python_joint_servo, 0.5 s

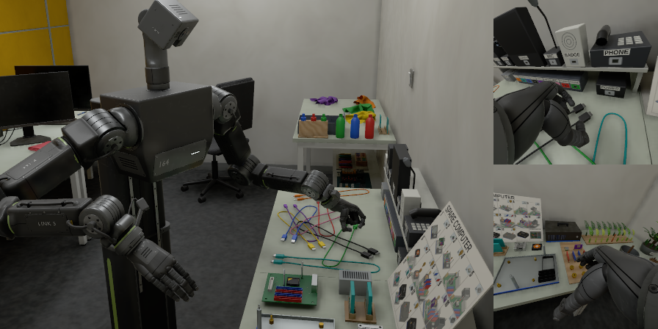R joints -29 66 22 127 71 -50 41, 420 -304 263, 5 50 -87, 100 -9 0, 81, tips 13 -10 103, 18 89 104, 3 90 105, -11 90 102, -24 88 86. L joints -14 32 7 110 -1 -66 92, 445 430 99, 43 -14 -89, -30 -95 0, 19, tips 14 -18 91, 14 -61 91, 5 -37 62, -8 -34 56, -18 -33 50. Torso joints 821. Base. Camera 1122 -915 812, -61 73 -31, 77 63 -2
right.servo_j([-0.497, 1.158, 0.391, 2.223, 1.237, -0.870, 0.711])
right.gripper.move(0.081)
right.move_thumb(0.013, -0.010, 0.103)
right.move_index(0.018, 0.089, 0.104)
right.move_middle(0.003, 0.090, 0.105)
right.move_ring(-0.011, 0.090, 0.102)
right.move_little(-0.024, 0.088, 0.086)
left.servo_j([-0.241, 0.552, 0.117, 1.917, -0.020, -1.159, 1.597])
left.gripper.move(0.019)
left.move_thumb(0.014, -0.018, 0.091)
left.move_index(0.014, -0.061, 0.091)
left.move_middle(0.005, -0.037, 0.062)
left.move_ring(-0.008, -0.034, 0.056)
left.move_little(-0.018, -0.033, 0.050)
torso.move(0.821)
base.move(0.000, 0.000, 0.000)

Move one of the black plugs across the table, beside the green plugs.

right.servo_j([-0.500, 1.156, 0.392, 2.224, 1.237, -0.869, 0.709])
left.servo_j([-0.179, 0.485, 0.102, 1.633, -0.145, -1.011, 1.714])
left.gripper.move(0.018)
left.move_thumb(0.014, -0.017, 0.091)
